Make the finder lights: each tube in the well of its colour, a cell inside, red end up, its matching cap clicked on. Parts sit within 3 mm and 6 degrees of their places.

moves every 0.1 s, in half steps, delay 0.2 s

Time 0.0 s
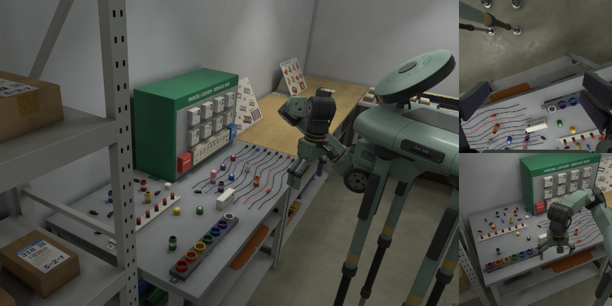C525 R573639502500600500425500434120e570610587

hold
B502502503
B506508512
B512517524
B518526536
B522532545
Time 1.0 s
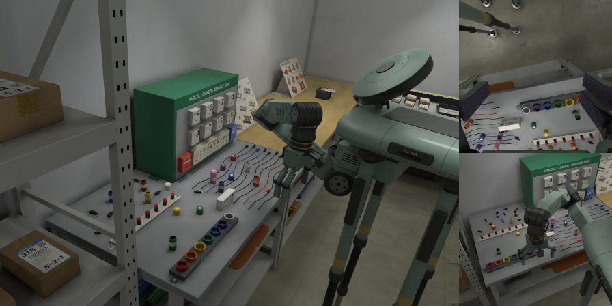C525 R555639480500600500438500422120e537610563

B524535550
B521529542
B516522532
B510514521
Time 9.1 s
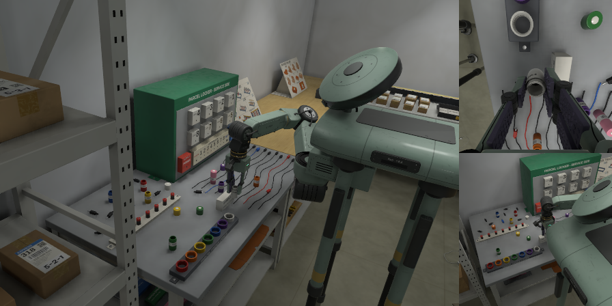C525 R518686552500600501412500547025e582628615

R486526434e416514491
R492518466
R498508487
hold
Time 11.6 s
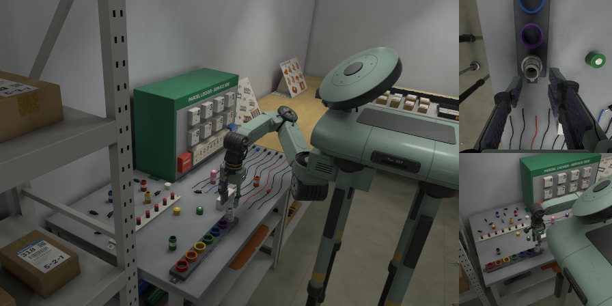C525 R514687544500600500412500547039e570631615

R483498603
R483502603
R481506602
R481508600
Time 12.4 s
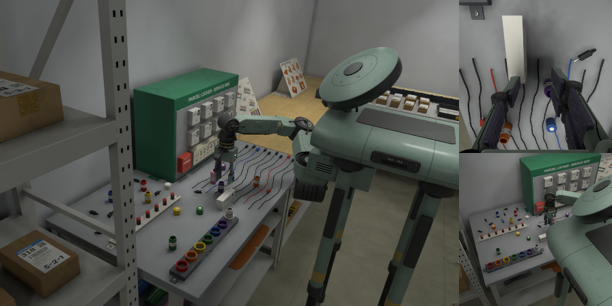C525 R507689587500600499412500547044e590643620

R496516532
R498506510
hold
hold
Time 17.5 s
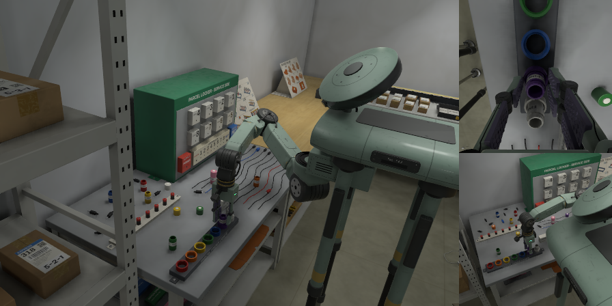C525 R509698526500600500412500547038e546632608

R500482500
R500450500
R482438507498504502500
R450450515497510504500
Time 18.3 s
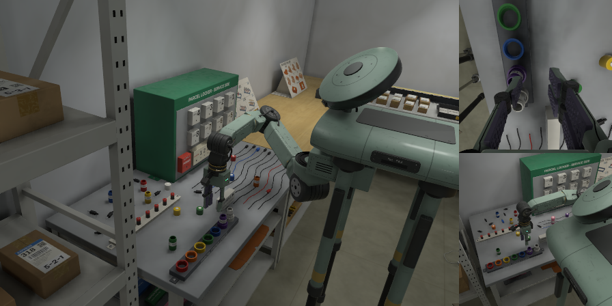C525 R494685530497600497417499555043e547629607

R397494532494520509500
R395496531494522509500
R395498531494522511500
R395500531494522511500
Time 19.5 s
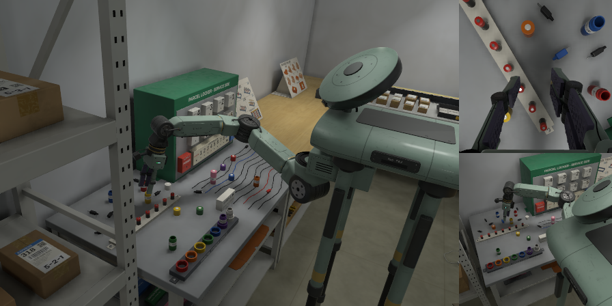C525 R428684551476596488450498587045e525637595

R395512531494520509500
R397514530494520511500
R410520526496518511500
R427524521498516510500
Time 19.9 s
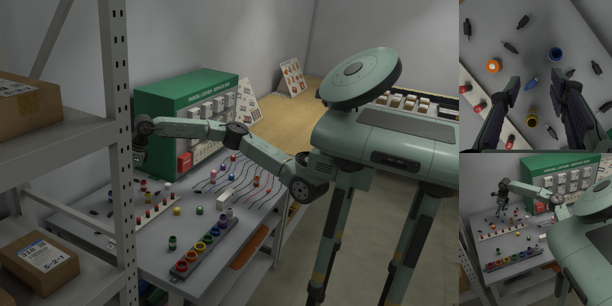C525 R406686558469594488464500593045e513642584

R451522513499510506500
R479512504
hold
hold
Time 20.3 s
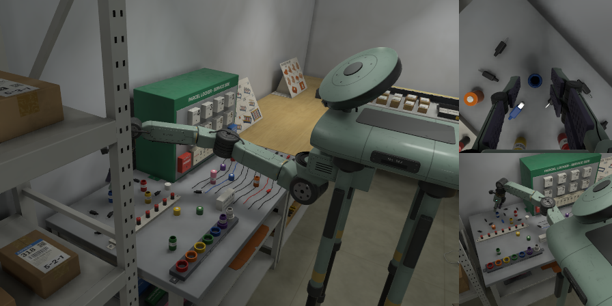C525 R396690561465593488471501596045e507645576

R500526498
R503552496
R502556498
R500542500500500500477
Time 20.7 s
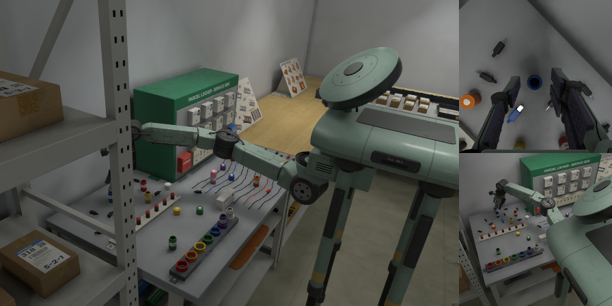C525 R396696561464593489471500596044e507648577

R500522498
R500510498
hold
hold
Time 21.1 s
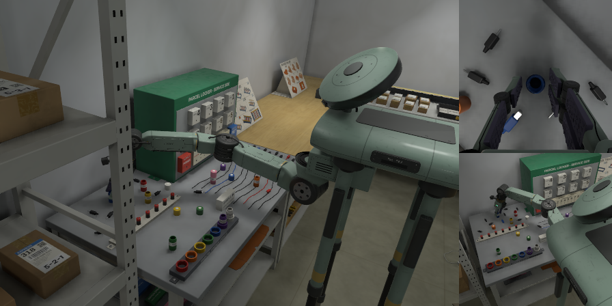C525 R396701561464593489471500596032e507651578

hold
hold
hold
R500480500
R504460499
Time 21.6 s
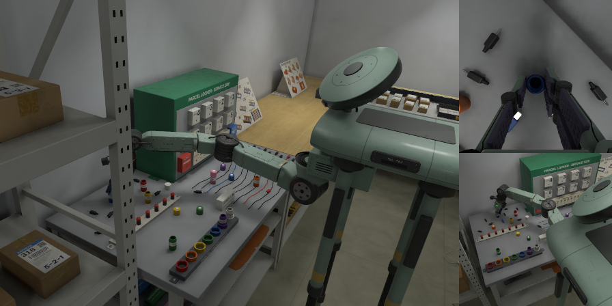C525 R396702561464593489471500596026e507651578

R527442489500496500500
R551438477500490500500
R577446469500484500500
R592462464498480500500
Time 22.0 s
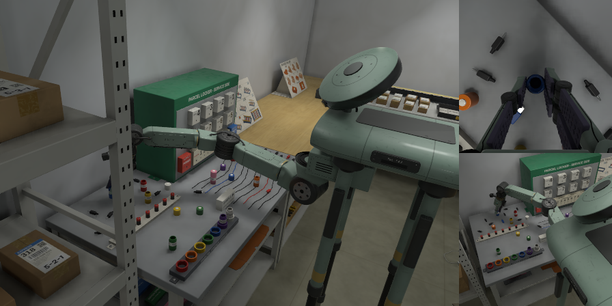C525 R399693559464593488469500595026e511645583

R597474461498478498500
R597480459498478498500
R601486458498478498500
R601490458498480498500
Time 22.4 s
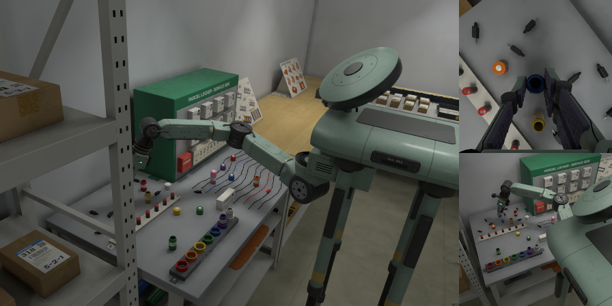C525 R418685551466593484456499590026e524640596

R602492456498478498500e548500537
R602492456498478498500e548504535
R601496458498478498500
R601498458498478498500
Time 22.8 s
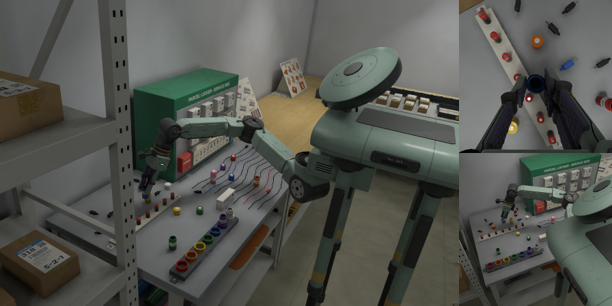C525 R442682541469592478441500581026e536639604

R603500458500478498500
R603500458500478498500
R599502457498478498500
R602506456498478498500
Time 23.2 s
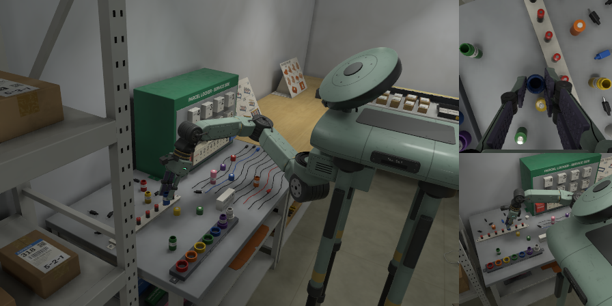C525 R461682533472593475431499572026e545639610

R599508457498478498500
R601510458498478498500
R599514457498478498500
R597520459500480500500
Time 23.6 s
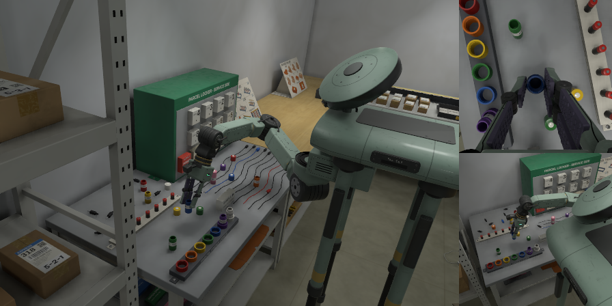C525 R482683524477593470420500561026e552640613

R580526466500484500500
R557530476498488498500
R531520487498492498500
R509508496
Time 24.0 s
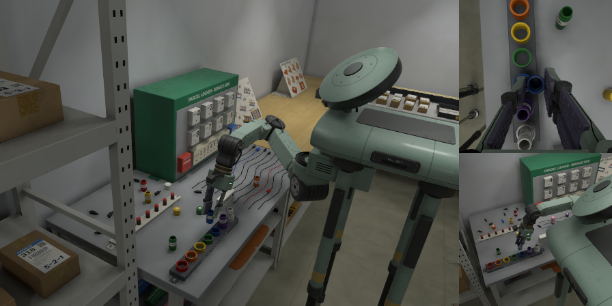C525 R501688516481593468413499550026e556642615

hold
hold
R500510500
R502520500
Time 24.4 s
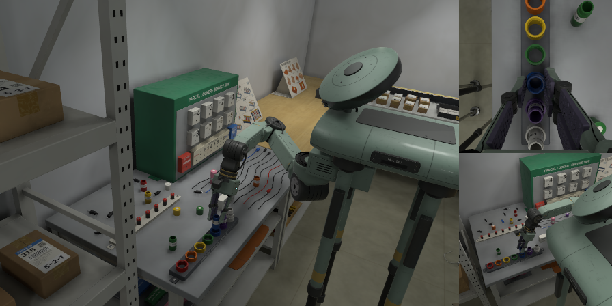C525 R503690515482593467412500548026e556643615

R502532500
R500536502
R500524502
R500508500
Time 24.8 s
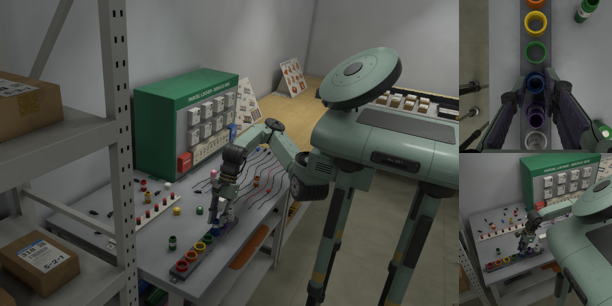C525 R503696515482593467412500548026e556645616

hold
hold
R500500500500500500512
hold
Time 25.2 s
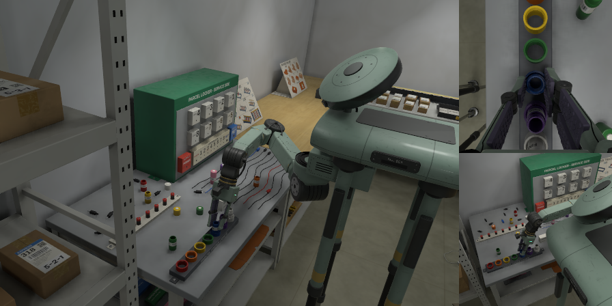C525 R503697515482593467412500548026e556646616

hold
hold
hold
hold
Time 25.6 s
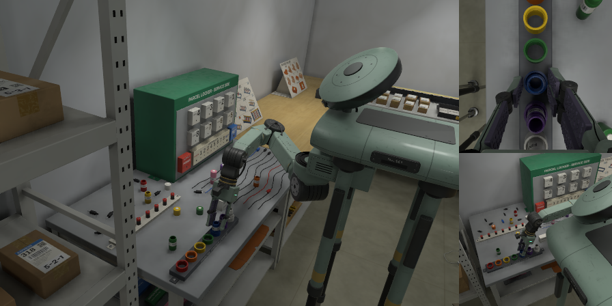C525 R503697515482593467412500548038e556646616

R500482500
R500450500
R485440493504500499500
R461460479511500494500
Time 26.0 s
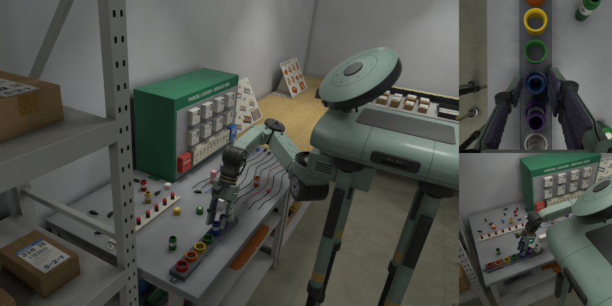C525 R503692515482593467412500548038e556644615

R437484466516500491506
R424498460518500489500
R421504457520500490500
R419508456523498488500
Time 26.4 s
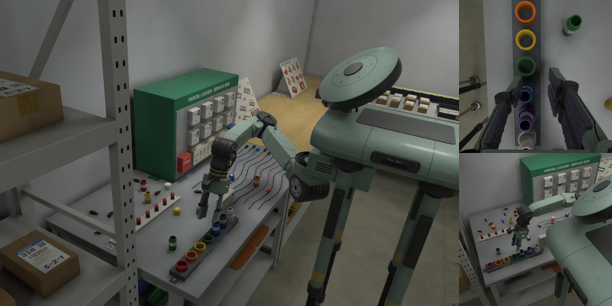C525 R492686509488596477412501548038e539633605

R421512457522498490500e399500408
R420516459522500490500e403524409
R430520463520500491500e422520416
R446524472515500495500
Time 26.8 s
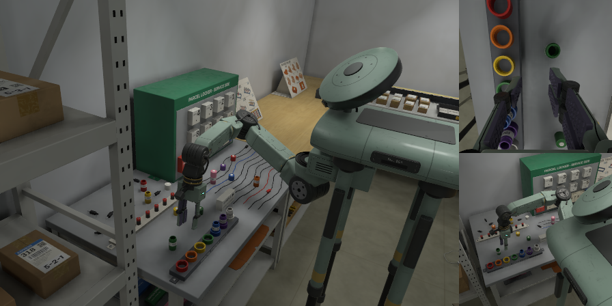C525 R475688500497600492412501547044e518631585

R467520482509500498500
hold
hold
R500500502
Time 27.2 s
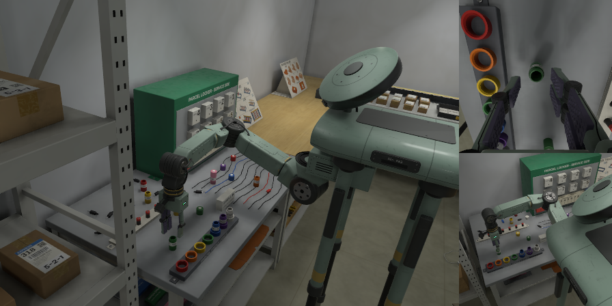C525 R467692496501600500412501547044e510633575

hold
R500514500
R502538500
R500550500
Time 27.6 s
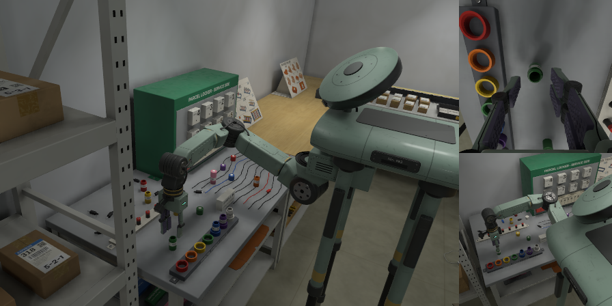C525 R467694496500600499412501547044e510633576

R500544500
R500530500500500500478
R500516500
hold
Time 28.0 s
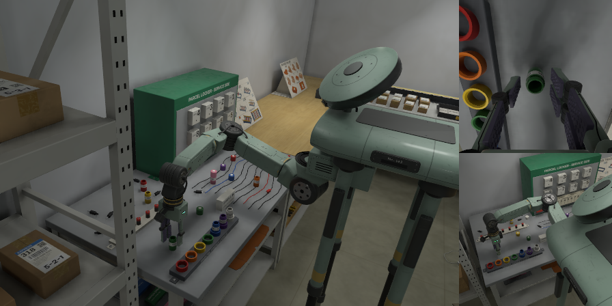C525 R467702496500600499412501547043e509637576

hold
hold
hold
hold
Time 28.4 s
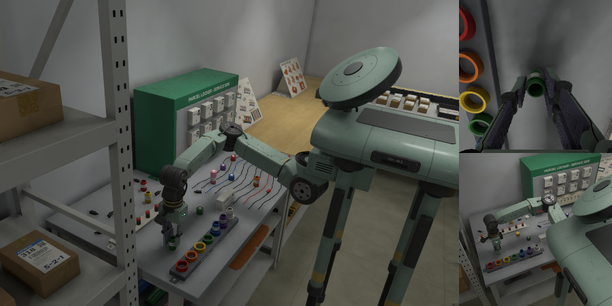C525 R467703496500600499412501547025e509637576

R500500500500500500496
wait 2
R500480500
R504460501
R521446506
R545442510
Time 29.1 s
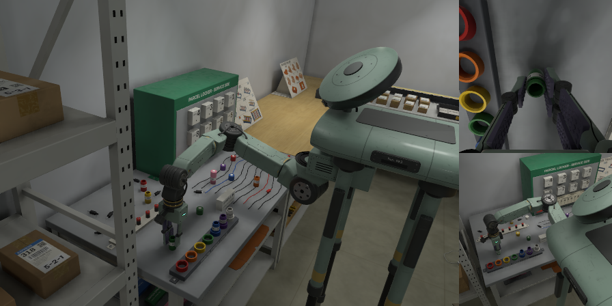C525 R467700496500600499412501547025e510636576

R566454516
R582472519
R590488521502500498500
R588498520
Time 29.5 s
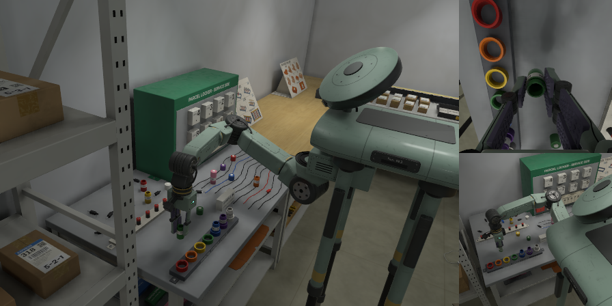C525 R478690499500600499412500547025e516629583

R572508515
R553514512
R529512507
hold
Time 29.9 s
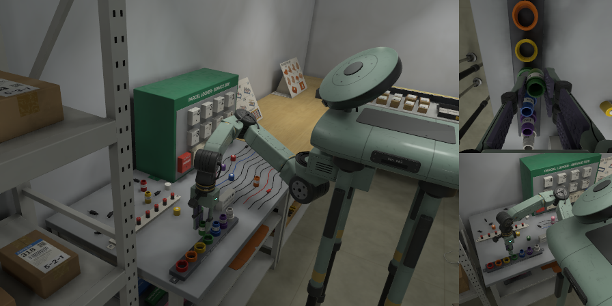C525 R496690503500600501412500547025e523627589

hold
hold
R500510498
R500520498
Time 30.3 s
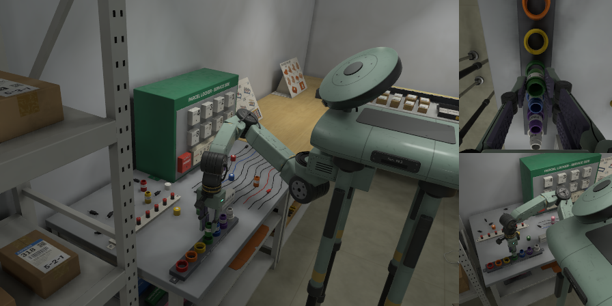C525 R497691503500600501412500547025e523628589

R500532500
R500536500
R500524500
hold
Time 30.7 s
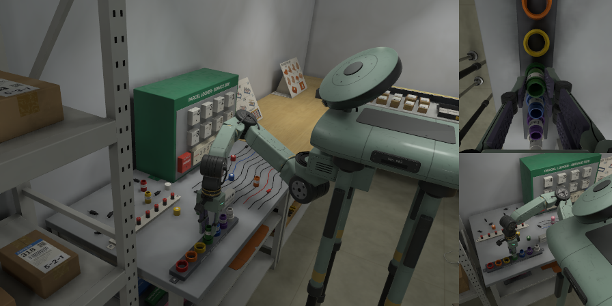C525 R497696503501600501412500547025e522630589

hold
R500500500500500500513
hold
hold
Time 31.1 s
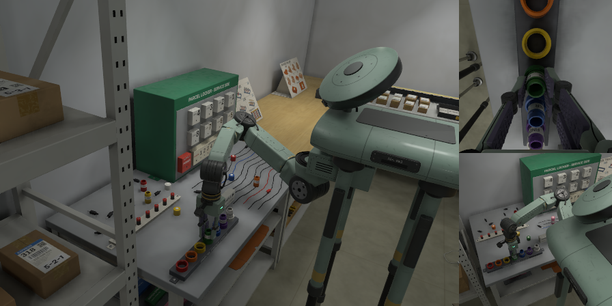C525 R497698503500600500412500547025e522630589

hold
R500496500
R500468500
R495440505e503502505
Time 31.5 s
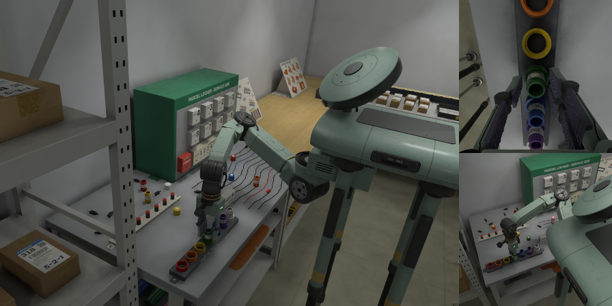C525 R497698503500600500412500547038e522630589

R473438525e503524515
R446458549500500500506e512526525
R427474566
R419486573
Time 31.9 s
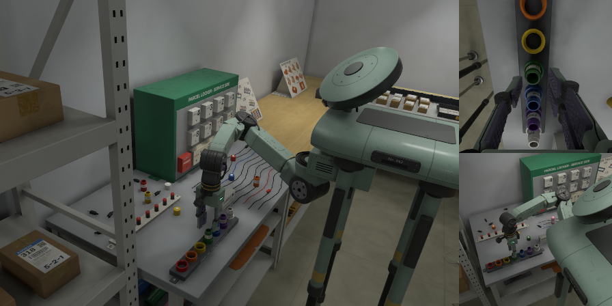C525 R493687506500600500412500547038e523633592

R417494576
R414498580
R414498578
R414500580
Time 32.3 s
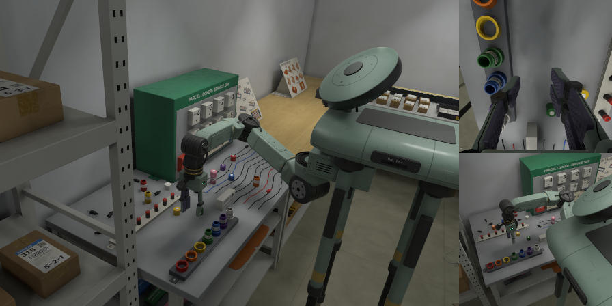C525 R476684522501600500412501547044e527636597

R414504580
R412508579
R415510576
R415512576500502502500
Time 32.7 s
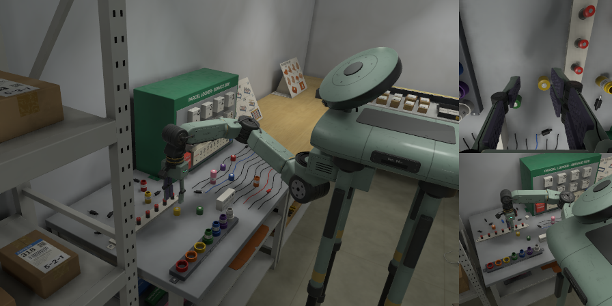C525 R458684539501600500412501547044e525638596

R415516576
R417520572
R432526561
R449530545
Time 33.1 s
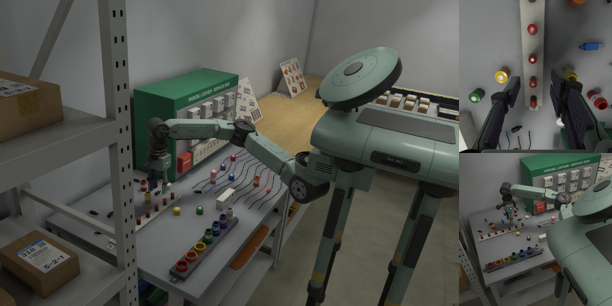C525 R438688557501600499412501548044e520641592

R473520524
R489508506
hold
hold
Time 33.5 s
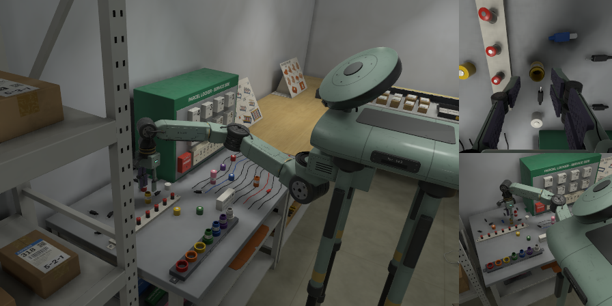C525 R431692564501600499412501548044e517644590

R498526498
R499548496
R499554496
R500542498500500500477
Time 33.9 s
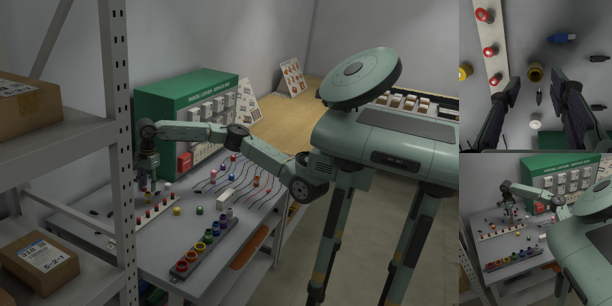C525 R431695563500600500412500548044e517646590

R500522500
R500508500
R500502500
hold
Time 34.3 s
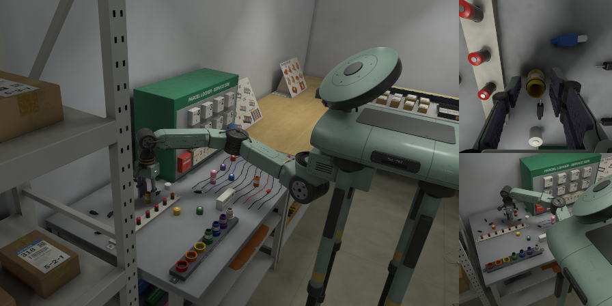C525 R431702563500600500412500548035e517649591

hold
hold
hold
R500482500
